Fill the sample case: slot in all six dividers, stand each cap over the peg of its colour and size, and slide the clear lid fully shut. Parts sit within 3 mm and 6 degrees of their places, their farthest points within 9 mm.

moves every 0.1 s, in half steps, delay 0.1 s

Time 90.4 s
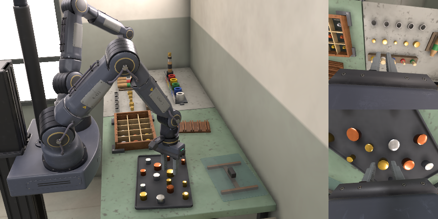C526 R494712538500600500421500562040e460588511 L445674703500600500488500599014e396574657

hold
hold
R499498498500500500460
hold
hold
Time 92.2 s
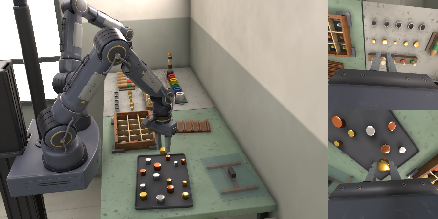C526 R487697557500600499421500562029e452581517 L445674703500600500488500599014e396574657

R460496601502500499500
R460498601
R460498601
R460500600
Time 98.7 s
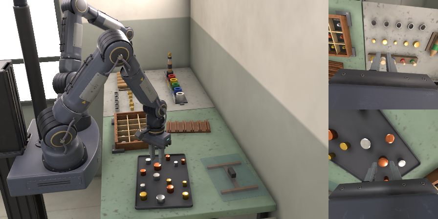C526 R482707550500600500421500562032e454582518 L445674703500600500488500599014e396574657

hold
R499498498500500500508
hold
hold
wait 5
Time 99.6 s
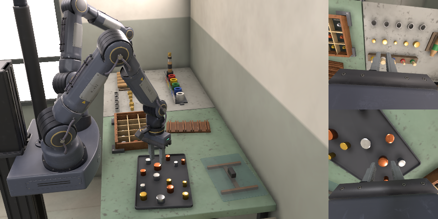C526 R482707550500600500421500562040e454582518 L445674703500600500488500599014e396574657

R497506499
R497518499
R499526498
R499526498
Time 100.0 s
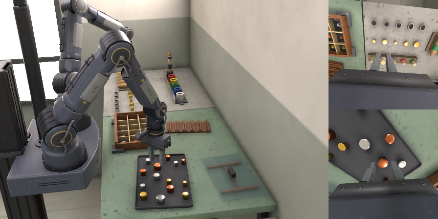C526 R482709550500600500421500562040e455583519 L445674703500600500488500599014e396574657

R499520496
R497510497
hold
hold
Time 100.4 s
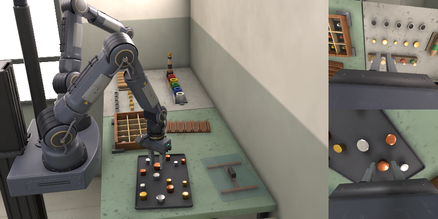C526 R482713550500600500421500562040e458586521 L445674703500600500488500599014e396574657

hold
R499498498499500498460
hold
hold
hold
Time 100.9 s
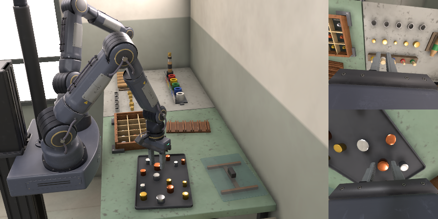C526 R482713550500600499421501562040e457585522 L445674703500600500488500599014e396574657

hold
hold
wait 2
R499492498
R499478498
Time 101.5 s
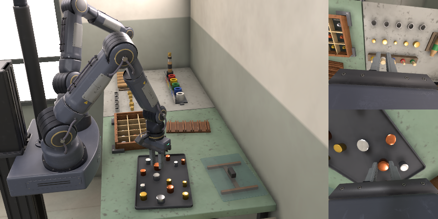C526 R482713550500600499421501562029e457585522 L445674703500600500488500599014e396574657

R496458501
R495440504
R485440523
R472450554
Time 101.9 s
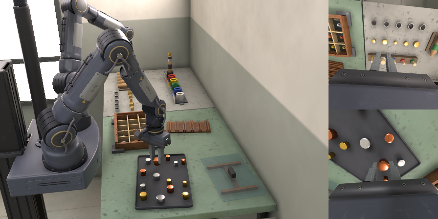C526 R482705551501600499421501562029e453581518 L445674703500600500488500599014e396574657

R460464580
R454478591
R449488595
R447494596
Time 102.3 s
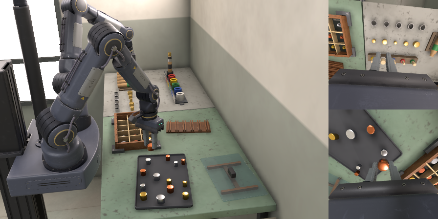C526 R475697565501600499421501562029e447578525 L445674703500600500488500599014e396574657

R447498596
R450500597
R456504586
R460510574
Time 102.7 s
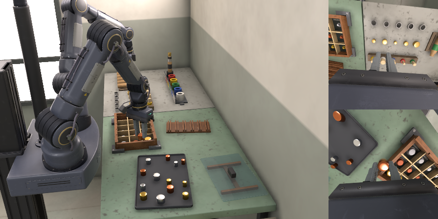C526 R464697586501600499421501562029e444579539 L445674703500600500488500599014e396574657

R471516552503500501500
R482518531
R492516514
hold
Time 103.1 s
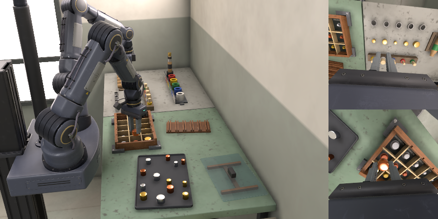C526 R458700599500600500421500562029e443583550 L445674703500600500488500599014e396574657

hold
hold
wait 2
R499502496
R498508494
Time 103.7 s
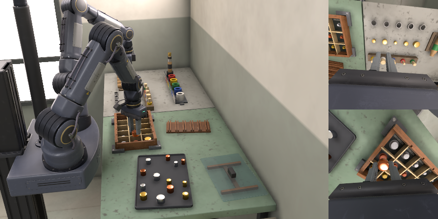C526 R458701599500600500421500562029e443583550 L445674703500600500488500599014e396574657

R499510496
R497510499
R497510499
R499510496
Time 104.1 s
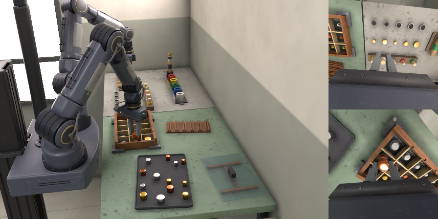C526 R458704599500600500421500562029e444584551 L445674703500600500488500599014e396574657

R499510496
R499510498
R497510499
R497508499
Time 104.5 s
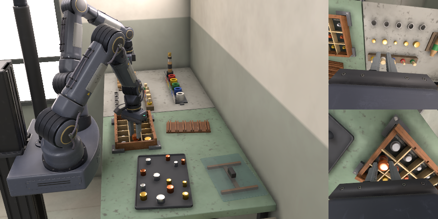C526 R458706599500600500421500562029e445585553 L445674703500600500488500599014e396574657

R497508497
R499510498
R499510498
R499510498
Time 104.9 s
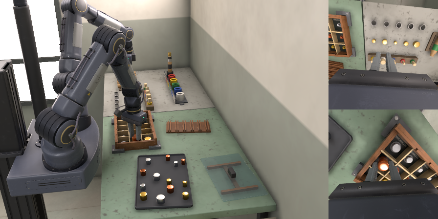C526 R458708599500600500421500562029e445586554 L445674703500600500488500599014e396574657

R499510498
R499510496
R499510498
R497508499
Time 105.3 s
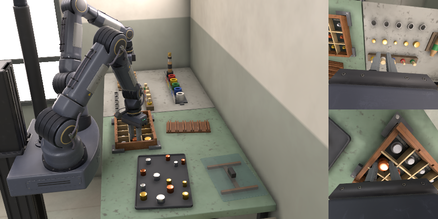C526 R458711599500600500421500562029e446588555 L445674703500600500488500599014e396574657

R497504499
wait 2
R499500496500500500510
R499500496500500500503
R499498498
R499494498
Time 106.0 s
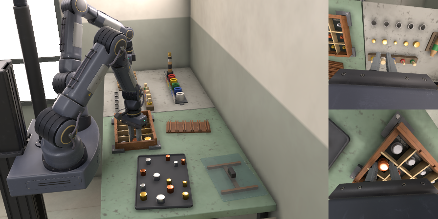C526 R458711599500600500421500562029e446588556 L445674703500600500488500599014e396574657

R497490499
hold
hold
hold
